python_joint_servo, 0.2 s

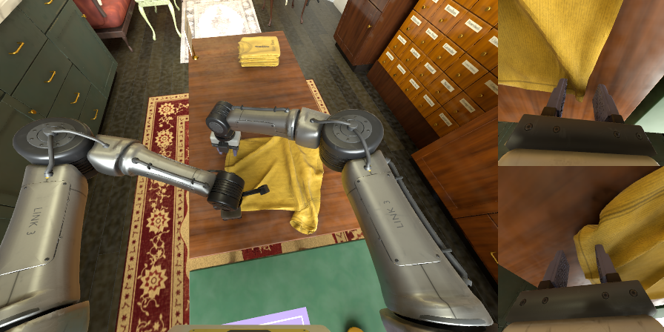R joints 89 -1 -108 68 96 -74 -103, 558 79 28, 0 0 -100, -16 -99 0, 45. L joints 89 24 -110 128 77 -75 23, 339 52 27, 0 0 -100, -99 -12 0, 45. Torso joints 233. Base. Head 0 64. Camera 222 0 576, 44 0 -90, 0 -100 0
right.servo_j([1.556, -0.013, -1.878, 1.190, 1.676, -1.283, -1.793])
right.gripper.move(0.045)
left.servo_j([1.559, 0.424, -1.912, 2.237, 1.340, -1.308, 0.395])
left.gripper.move(0.045)
torso.move(0.233)
base.move(0.000, 0.000, 0.000)
head.move(0.000, 1.118)

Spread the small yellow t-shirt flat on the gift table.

right.servo_j([1.535, -0.018, -1.884, 1.176, 1.661, -1.271, -1.796])
left.servo_j([1.536, 0.417, -1.927, 2.223, 1.309, -1.300, 0.397])
